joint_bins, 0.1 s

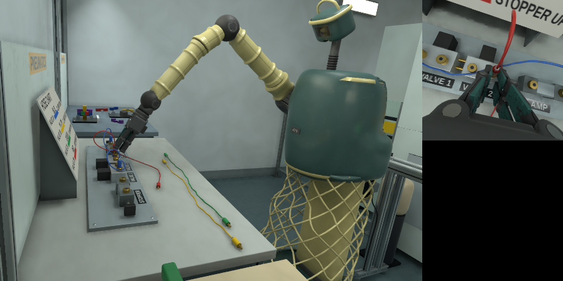R joints 130 1 3 90 -20 -9 20, 949 -203 97, 52 1 -85, -2 -100 -2, 14. Torso joints 630. Camera 1125 1015 448, -43 -87 -24, -90 42 10

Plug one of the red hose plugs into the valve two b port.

128 128 128 128 128 128 128 1 128
